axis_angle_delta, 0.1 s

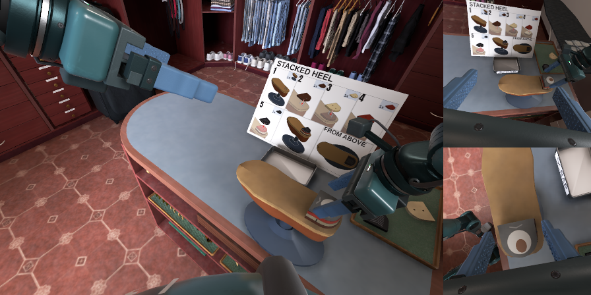R 384 -132 215, 20 39 -90, 89 -45 0, 69. L 350 128 455, 62 -56 -56, -66 -75 1, 110. Base. Camera 110 18 571, 71 16 -69, 22 -97 0

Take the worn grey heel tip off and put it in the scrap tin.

right position: 0.0 0.0 -0.9; rotation: 0.04 -0.12 -0.99 0.2
base: 0.0 0.0 0.0
